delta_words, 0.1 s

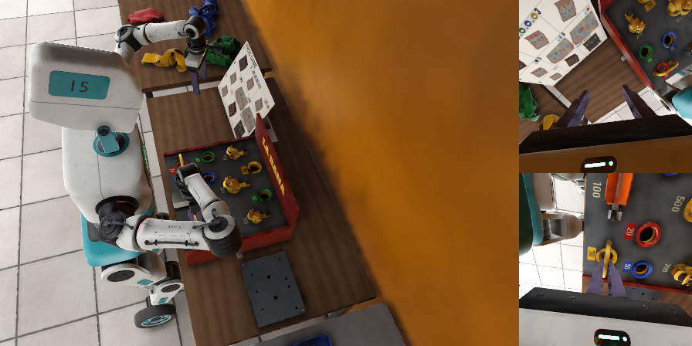R -151 1242 604, 4 99 -17, 95 2 30, 11. L -173 1071 1138, 0 100 0, -22 0 -98, 80. Base. Camera 1400, 5 83 56, 100 -6 0

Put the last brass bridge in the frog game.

R right 0 open 12 L right 0 B500500500
